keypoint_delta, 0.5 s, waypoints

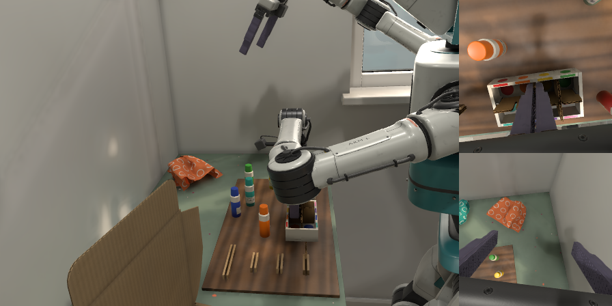R 62 190 1372, -45 87 22, 44 0 90, 128. L 134 581 987, 0 100 -1, 16 1 99, 3. Base. Camera 631, -3 37 93, 100 7 0

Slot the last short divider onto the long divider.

R500500500 L500483500501500511499500489 B500500500
